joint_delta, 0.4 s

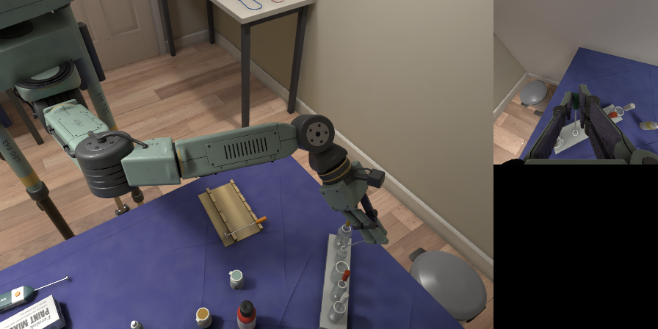R joints 15 105 -93 72 -113 65 60, 970 248 194, 72 7 -69, 10 -100 0, 10. Torso joints 584. Base. Camera 1028 -198 802, -45 50 -74, 74 68 0

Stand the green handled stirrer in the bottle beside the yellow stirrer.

R500492494505491495508490 B500500500
